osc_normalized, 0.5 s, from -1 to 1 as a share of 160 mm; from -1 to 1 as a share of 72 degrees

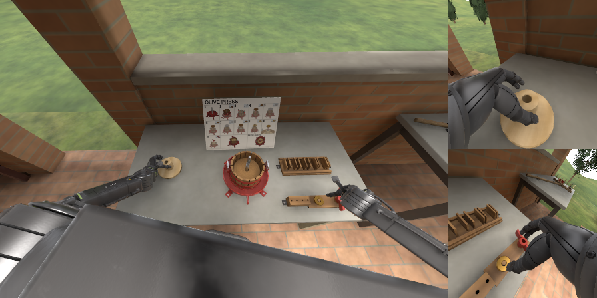R 406 -401 164, 22 13 -97, 50 -87 0, 62, tips 13 2 105, 20 77 106, 6 76 105, -8 33 56, -18 33 50. L 429 397 83, 54 -31 -78, -51 -86 0, 66, tips 13 0 105, 20 -78 105, 5 -78 105, -9 -34 55, -18 -33 50. Base. Camera 121 14 775, 54 11 -83, 20 -98 0

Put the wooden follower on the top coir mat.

[0.000, 0.000, 0.000, 0.000, 0.000, 0.000, -0.54, 0.000, 0.000, 0.000, 0.000, 0.000, 0.000, 0.000, 0.000, 0.000, 0.000, 0.000, 0.000, 0.000, 0.000, 0.000, 0.012, -0.008, -0.065, 0.000, 0.000, 0.000, -0.17, 0.000, -0.042, 0.000, 0.000, 0.060, 0.000, 0.006, 0.050, 0.000, 0.000, 0.000, 0.000, 0.000, 0.000, 0.000, 0.000, 0.000, 0.000]
